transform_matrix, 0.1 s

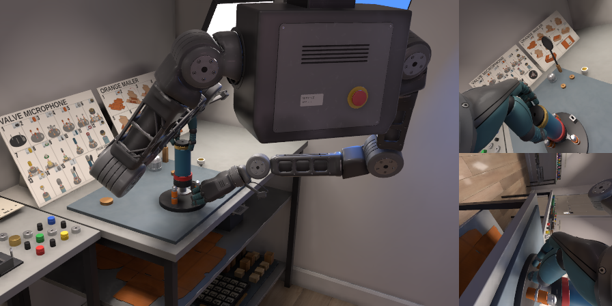R 358 167 37, 67 40 -62, -50 87 1, 4, tips 14 33 125, 15 61 125, 6 44 74, -10 40 66. L 418 201 209, 1 0 -100, -86 -50 -1, 52, tips 15 -13 125, 24 -80 125, 6 -81 125, -10 -40 66. Base. Camera -975 498 738, 89 -28 -37, -29 -96 3
right matrix: -0.545 -0.499 0.674 0.358 -0.300 0.867 0.398 0.167 -0.783 0.015 -0.622 0.037; gripper: 0.004; thumb: 0.014 0.033 0.125; index: 0.015 0.061 0.125; middle: 0.006 0.044 0.074; ring: -0.010 0.040 0.066
left matrix: 0.504 -0.863 0.008 0.418 -0.863 -0.504 -0.002 0.201 0.006 -0.006 -1.000 0.209; gripper: 0.052; thumb: 0.015 -0.013 0.125; index: 0.024 -0.080 0.125; middle: 0.006 -0.081 0.125; ring: -0.010 -0.040 0.066
base: 0.000 0.000 0.000

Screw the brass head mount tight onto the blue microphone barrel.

right matrix: -0.557 -0.499 0.663 0.355 -0.319 0.866 0.384 0.163 -0.767 0.003 -0.642 0.024; gripper: 0.005; thumb: 0.020 0.032 0.125; index: 0.017 0.060 0.126
left matrix: 0.555 -0.832 0.000 0.416 -0.832 -0.555 0.015 0.200 -0.012 -0.009 -1.000 0.208; index: 0.024 -0.081 0.125; ring: -0.010 -0.041 0.065
